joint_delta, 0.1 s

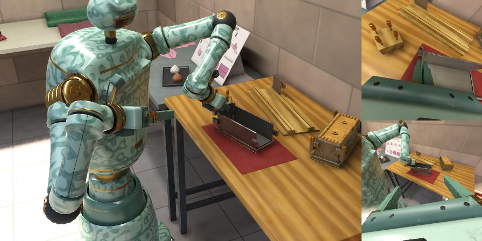R joints 41 46 26 121 -101 122 -73, 375 -279 333, 23 91 -35, 96 -16 22, 110. L joints 120 26 -128 133 -155 130 119, 411 253 89, 35 66 -67, 88 -48 -1, 2. Torso joints 276. Base. Camera 797 -1020 799, -36 79 -50, 92 40 -4

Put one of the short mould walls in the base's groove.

L492499495498494497505498 B500500500
